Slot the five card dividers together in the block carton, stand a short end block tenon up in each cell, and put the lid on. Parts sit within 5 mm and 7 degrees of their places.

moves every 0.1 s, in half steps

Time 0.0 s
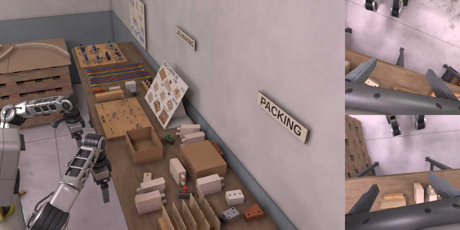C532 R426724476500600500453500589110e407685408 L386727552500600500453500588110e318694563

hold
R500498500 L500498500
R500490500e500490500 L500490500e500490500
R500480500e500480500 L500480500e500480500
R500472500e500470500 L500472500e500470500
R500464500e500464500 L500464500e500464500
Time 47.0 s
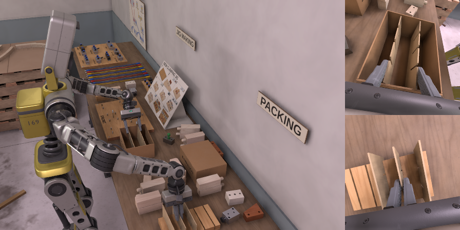C532 R499769482508597476406499466002e435683474 L440767633522567429404500471063e359726693

hold
hold
R500496500
R500480500500500500497
R500462500
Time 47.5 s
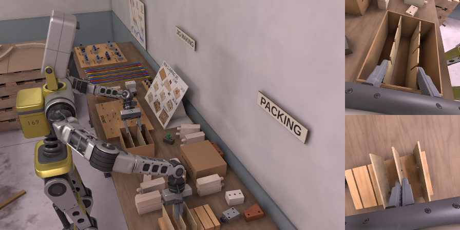C532 R499766482508597475406499466002e434682473 L440767633522567429404500471063e359726693

R500442500
R500426502500498500504
R500412502
R498410508500496500500
R484436539502486502500
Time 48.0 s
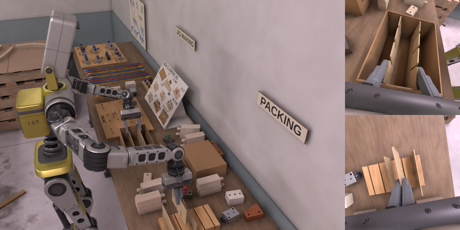C532 R499745484509597476407500463002e429678469 L440767633522567429404500471063e359726693

R472470573502474504500
R463492598504464506500
R456498614506460506500
R452502618506458506500e517488515
R454502618506456504500
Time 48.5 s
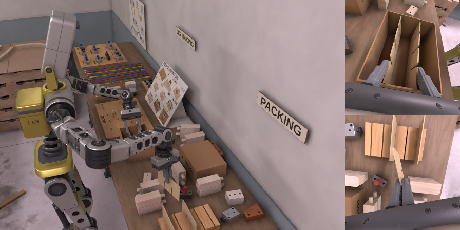C532 R487743512512598483425498433002e430676470 L440767633522567429404500471063e359726693

R454502620506456504500
R454502620504456504500
R454500618504456502500
R454500618504456500500e543486552
R454500618504456500500e545482560
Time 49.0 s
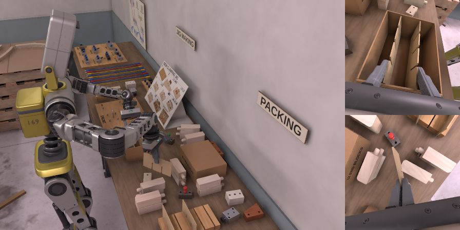C532 R475743544515598492459499409002e440673481 L440767633522567429404500471063e359726692

R454500618504456500500e546484573
R454500618504456500500e544490576
R454500618504456498500e542492584
R454502618502456498500e539494594
R454500618502456496500e533496600
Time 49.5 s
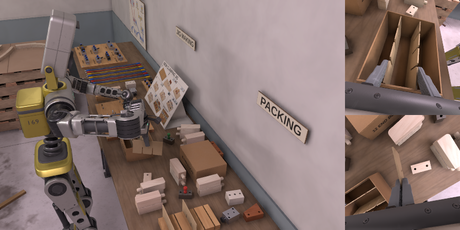C532 R462744576518598500499501400002e452670503 L440767633522567429404500471063e359726692

R454500618502456496500e525498601
R454500618502456496500e516498607
R454500618502458494500
R456498618502458492500
R458500610502460492500
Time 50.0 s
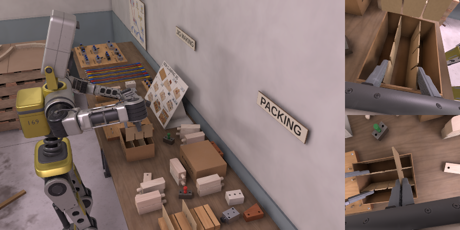C532 R450743608521597510539501408002e456670533 L440767633522567429404500471063e359726692

R461502596502464494500
R473514565502476496500
R486522535500486498500
R497518512
R500506502
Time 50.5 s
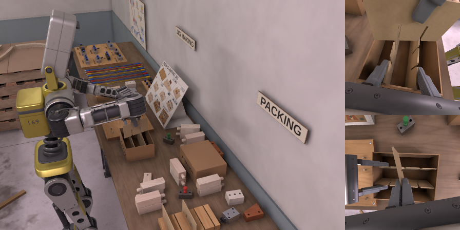C532 R445747620522597513553500415002e454673547 L440767633522567429404500471063e359726692

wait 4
R500500498
hold
hold
hold
R500508498502500500500
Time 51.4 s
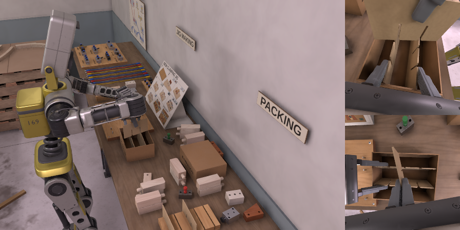C532 R445747620522597514553500415002e454673547 L440767633522567429404500471063e359726692

R500516498
R498516500500506500500
R498512502500512500500
R500508500500524500500
R502504498500532500500e495498516
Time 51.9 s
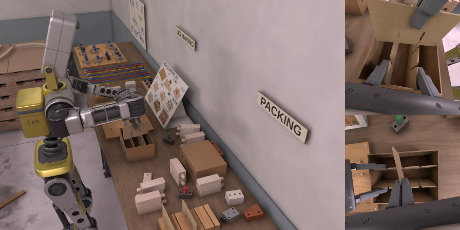C532 R445750620523597511542500409002e454675548 L440767633522567429404500471063e359726692

R500506500500530500500
R500512502502520500500
R500522502502510500500
R498536502
R496546502500502500504
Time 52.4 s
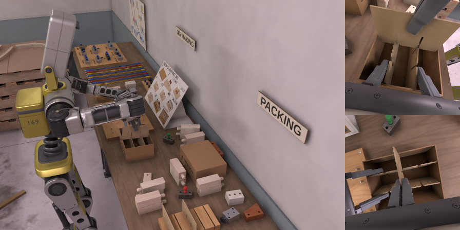C532 R445755620525596508529500404003e453677551 L440767633521567429404500471063e359726692

R498542500
R500522500
R500510498
R500504498500498502500
hold
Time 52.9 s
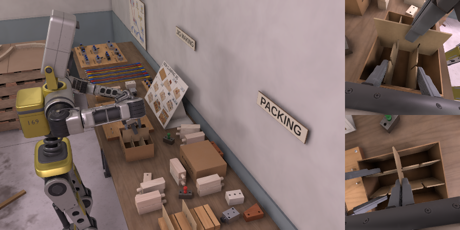C532 R444758620526596508529501404003e453680552 L440767633522567429404500471063e359726692

hold
hold
L500500500500498500500
L500500500500496500500
L500500500500494500500
L500500500500494500500
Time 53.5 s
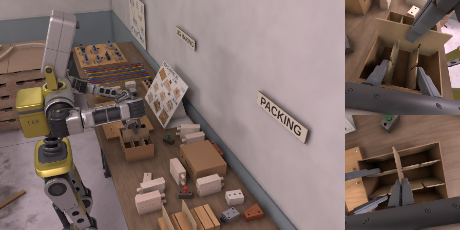C532 R444758620526596508529501404003e453680552 L440767633524567430405500468063e358726693

L500500500500494500500
L500500500500494500500
L500502500500494500500
L500500500500496500500
L500500500500496500500
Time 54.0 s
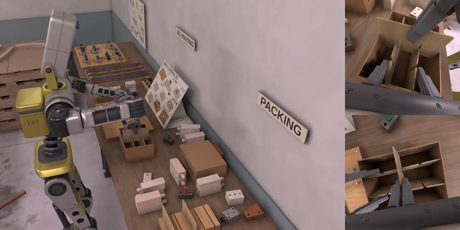C532 R444758620526596508529501404003e453680552 L440767633527567431407500463063e357726693

L500500502500494500500
L500502502500494500500
L500500500500494500500
L500500498500496500500
L500500500498496500500
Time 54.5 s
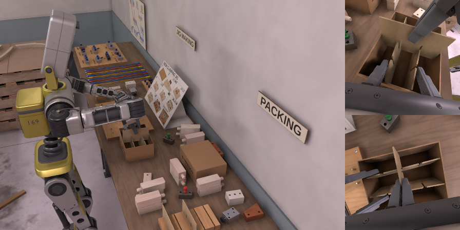C532 R445758620526596508529501404003e453680552 L440767633531567432409500459063e355725694

L500500500498494500500
L500500500500494500500
hold
hold
R500504500500500500500 L500500500
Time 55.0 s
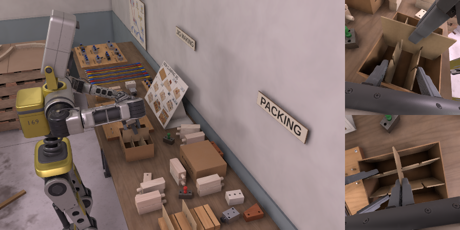C532 R444758620526596508529501404003e453680552 L440767633533567433410500456063e354725694

R500504500500500496500 L502498498
R500504500500500494500
R500502500502500494500 L500500498
R500500500502500496500
R500500500
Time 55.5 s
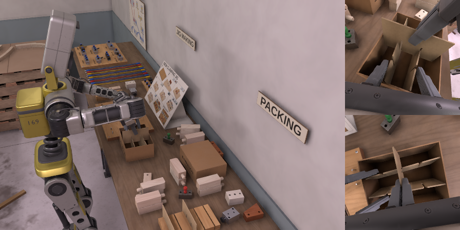C532 R444759620529595510529501404003e453680552 L440767633533567433410500456063e354725694

hold
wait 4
R500500502 L500500498500502500500
L498500498500506500500
L498500496500508500500
L498500496500508500500
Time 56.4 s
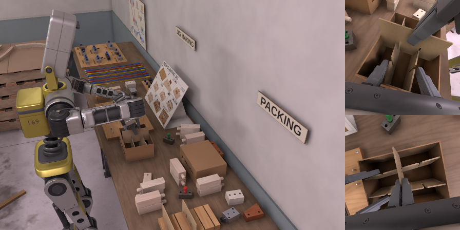C532 R444759620529595510529500404003e453680553 L440767633530567432409500459063e355725693

L498500496500506500500
L498500498500506500500
L498500496500508500500
L498500496500508500500
L496500496500506500500
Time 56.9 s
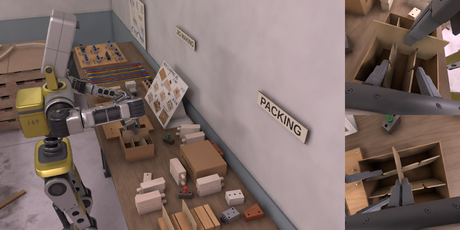C532 R444759620529595510529501404003e453680553 L439767631526567430406500465063e357726693

L496500498500506500500
L498500498500508500500
L498500496500508500500
hold
hold
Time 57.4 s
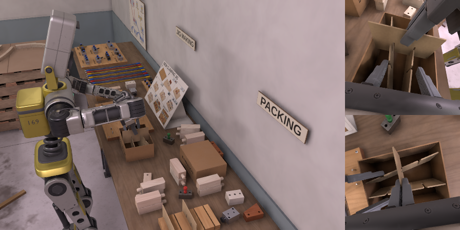C532 R444759620529595509529500404003e453680553 L439767631522567429404500471063e358726693

hold
hold
L500500500
hold
R500502502
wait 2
R500500500500500500500
L500498500
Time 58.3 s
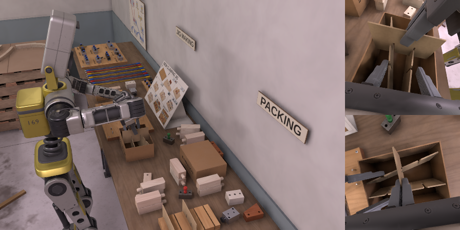C532 R444759620530595509529500404003e453680553 L439767631522567429404500470063e358726692

L500486506
L501474512
L503466518500496502500
L505468520498492506500
L513482517495486510500
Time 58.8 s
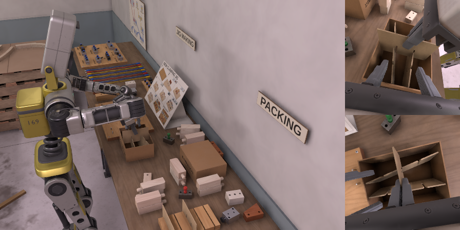C532 R444759620530595509529500404003e453680553 L439760635523567429406497467063e358723695

L521498513495480514494
L524506509495478514500
L522506509495482512500
L514502505496488506494
hold
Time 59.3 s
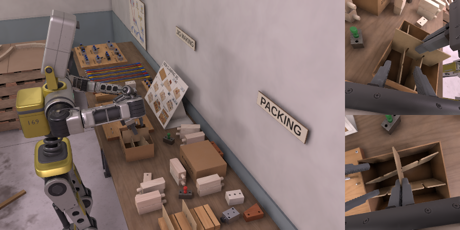C532 R444759620530595509529500404003e453680553 L444760637527566430413486453051e360724694

L500500500500500500494
hold
L500502500500500500494
hold
L498500500500500500494
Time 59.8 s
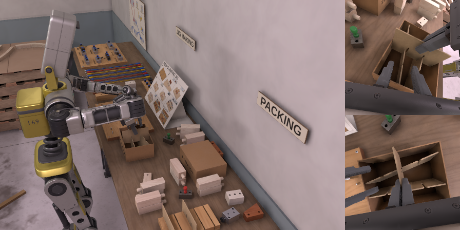C532 R444759620530595509529500404003e453680553 L444761637527566430413486453033e360724694

hold
L500500500500500500494
hold
L500500500500500500495
L502506498
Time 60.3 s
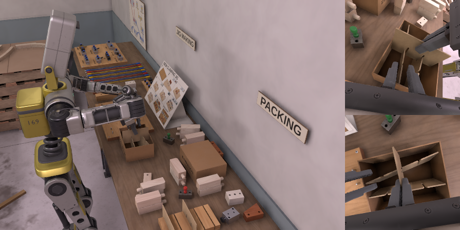C532 R444759620530595509529500404003e453680553 L444761637527566430413486453022e360724694

L504516494
L505522490502502500500
L505524488
L505520490
L502518492
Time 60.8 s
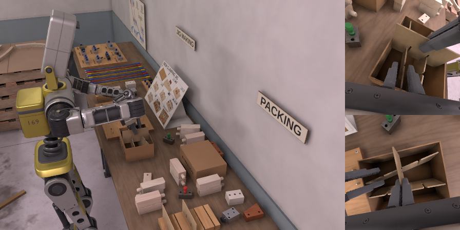C532 R444759620530595509529500404003e453680553 L445766634527567430412487454022e361726692

L502514494
hold
hold
L500500500500500500494
hold
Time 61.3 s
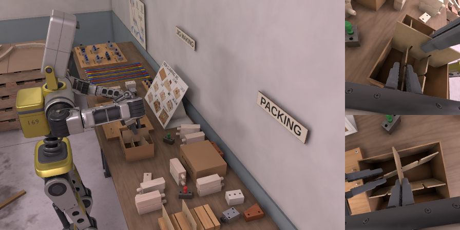C532 R444759620530595509529500404003e453680553 L446767634527567430412487454016e362727691

L500500500500500500494
hold
L500500500500500500497
hold
L500500500500500500497
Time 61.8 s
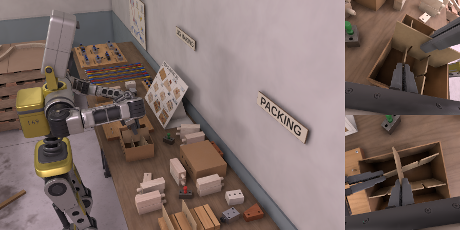C532 R444759620530595509529500404003e453680553 L446767634527567430412487454003e362727691

hold
L500500502
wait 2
L500500502500504498504
L502500502502508494500
L502500500502510492500
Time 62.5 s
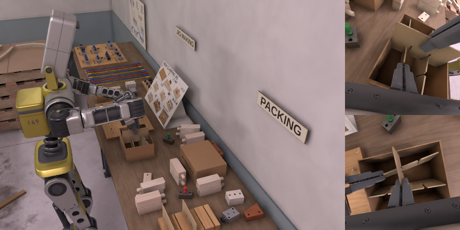C532 R444759620529595509530500404003e453680553 L446768634526566430411489457003e362727691

L502498500502510492500
L502498500502510492500
L502500500502510494500
L500500500502510494500
L500498500502510494500
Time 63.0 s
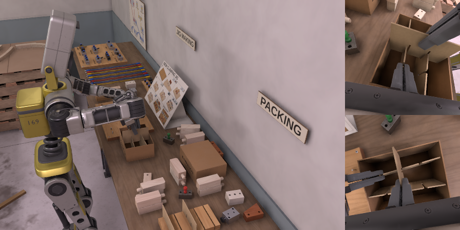C532 R444759620529595509529500404003e453680553 L446767634523567429406496465003e363727691

L502498500502510494500
L502500498504510494500
hold
hold
hold
L500500500500500498500
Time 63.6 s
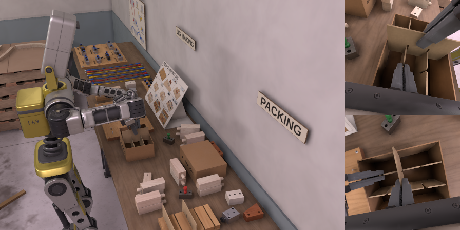C532 R444759620530595509529500404003e453680553 L446767634521567429404500471003e365727690

L498500500500500496500
L496500500500500496500
R500502500 L496500500500498496500
R500510500500500498500
R500520500
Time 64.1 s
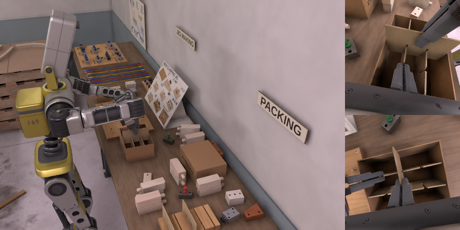C532 R444760620530595509529500404003e453680553 L446767634524567430405503470003e363727691

R500528500500500498500
R500532500502500498500 L500500500500500500522
R498536498
R498536498 L500500500
R500534500
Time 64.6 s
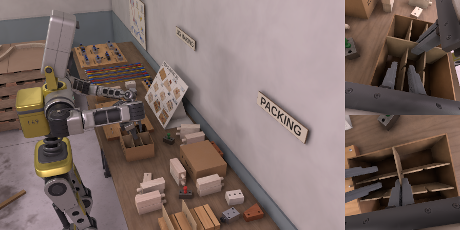C532 R444768620531594510529501404003e452685554 L446767634524567430405503470025e363727691

R502528500
R502516500e498502506
hold
hold
hold
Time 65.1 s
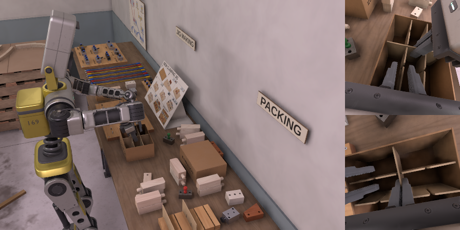C532 R444771620531594510529501404003e452686555 L446767634524567430405503470025e363727691

R502506498500498500522
hold
hold
hold
R500486502 L498492508
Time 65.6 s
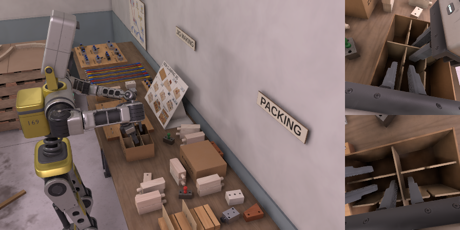C532 R444771620531595510530501405025e452687555 L446767634524567430405503470025e363727691

R500468502 L493482520
R502448494500502500500 L490466530
R509432482500506500500 L488452531
R522440455500516502500 L491448528
R540468420502526506500 L495454518
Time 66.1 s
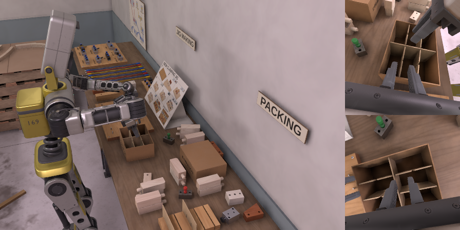C532 R447757613531595508522501402025e454678549 L443756641524567430405503470025e360722695

R552490395502534508500e519482399 L498468508
R556498385502538508500
R556498385502540508500
R556500383502540508500
R556498383500538506500e486492393
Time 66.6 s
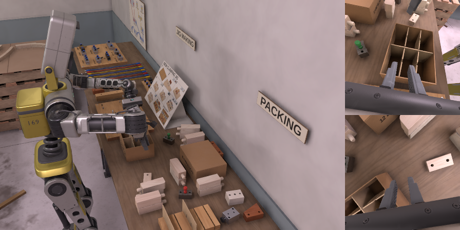C532 R463757582525597500486504401025e457676519 L443753642524567430405503470025e359720696

R556498385500538504500e479490403
R558498385500538504500
R558498383498538504500
R556498383498540504500
R556496385498540504500
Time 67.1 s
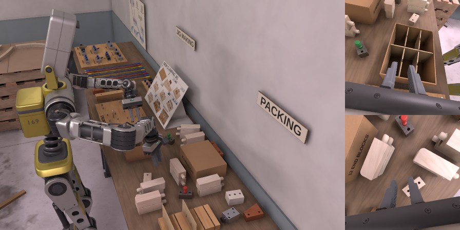C532 R478756551520598492452502413025e449676493 L443754642524567430405503470025e359720696

R558498385498538502500e465502442
R558498385498538500500e468498454
R556496385496540500500
R556496385496540500500 L500498500
R556496385496538500500
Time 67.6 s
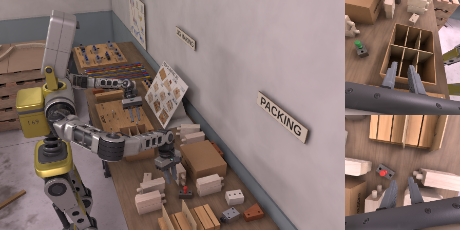C532 R494755519514598483423500436025e440676480 L443753642524567430405503470025e359720696

R556496385496538500500
R554496389496538498500
R552498397494534498500
R543498414494528498500e508502508
R531498440496520498500e509498511
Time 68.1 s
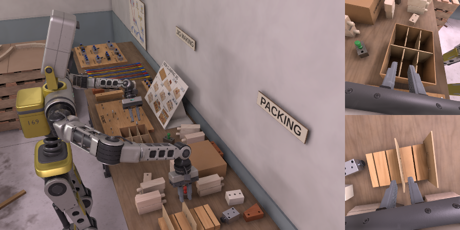C532 R507754492509597476407499462025e439678478 L443753642524567430405503470025e359720696

R518498465498512498500
hold
R502500498
hold
hold
R502520496
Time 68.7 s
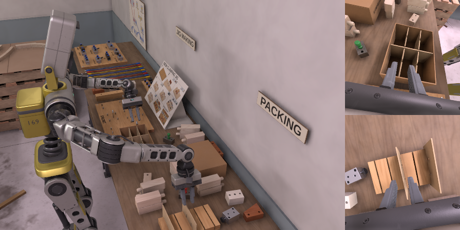C532 R508754489509597475406500466025e439678479 L443753642524567430405503470025e359720696

R505542490
R505558486
R507560484
R505548488
R502530492500502498494
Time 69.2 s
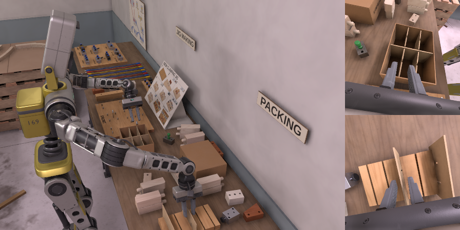C532 R510768486508597475406499466023e442684482 L443753642524567430405503470025e360720696

R502512498
R500504500500500500494
R500500500
R500500500500500500496
hold
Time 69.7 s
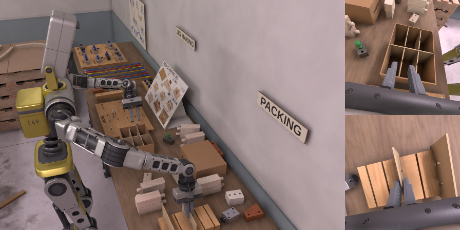C532 R510769486509597475406500466007e442685482 L443753642524567430405503470025e360720696

R500500500500500500497
hold
R500496500
R500480500
R500460500500500500497
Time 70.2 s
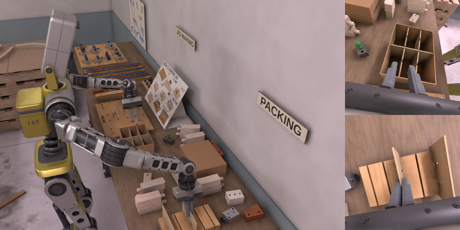C532 R510766486509597475406500466002e442684482 L443753642524567430405503470025e359720696

R500440500
R500424500
R498412502500500500504
R493410512500496502500e485462487
R480438541502482504500
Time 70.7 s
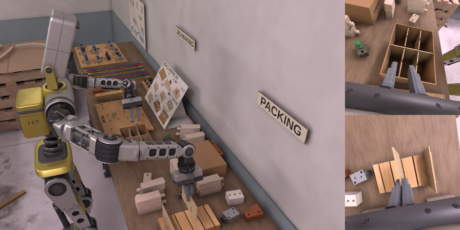C532 R509745488509597476407500463002e438676478 L443753642524567430405503470025e360720696

R464472574504468506500
R451494598506460506500
R444498609506454506500
R442502615506452506500
R442502617506452504500e509488513
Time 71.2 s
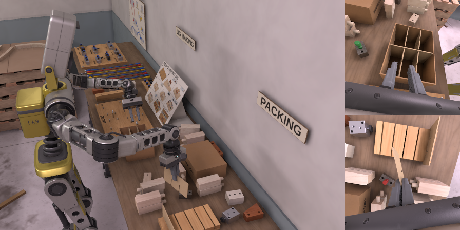C532 R495743515512598484429498430002e436674476 L443753642524567430405503470025e360720696

R442502617506450504500
R442500615506450502500
R442502615504450502500
R442502615504452502500
R442500617504452500500
